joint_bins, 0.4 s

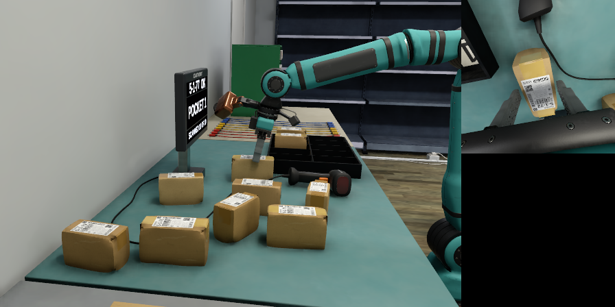R joints -24 0 106 0 62 2, 637 258 903, 19 8 -98, -38 92 0, 63. Camera 143 1335 1219, 46 -85 -26, -88 -48 2

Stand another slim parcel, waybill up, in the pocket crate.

128 129 131 128 124 128 146
